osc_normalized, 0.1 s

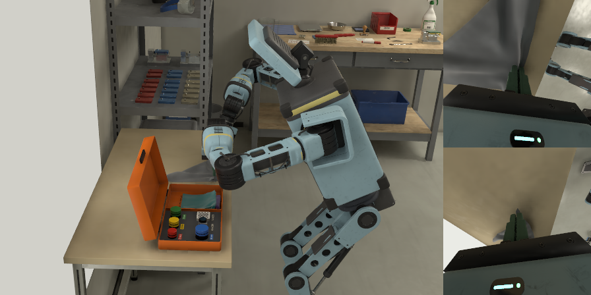R 441 -147 32, 34 35 -87, -93 -1 -36, 2. L 430 23 15, -1 -13 -99, -100 -1 1, 2. Base. Camera 379 2057 1052, 1 -91 -41, -100 -3 3

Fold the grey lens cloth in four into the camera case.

[0.000, 0.000, 0.013, 0.000, 0.015, 0.000, 0.96, 0.008, 0.000, 0.019, 0.000, 0.000, 0.000, 0.97, 0.000, 0.000, 0.000]
